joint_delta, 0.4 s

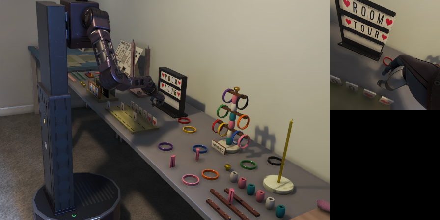R joints -10 46 -23 110 24 -39 50, 392 -203 106, 5 34 -94, 99 -10 2, 7, tips 13 25 105, 13 53 106, 5 36 62, -8 34 55, -18 33 50. Torso joints 784. Base. Camera -499 -1739 738, 49 80 -35, 86 -51 6

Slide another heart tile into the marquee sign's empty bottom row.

R458486499477473543495499t500500500i500500499m500500500r500500500l500500499
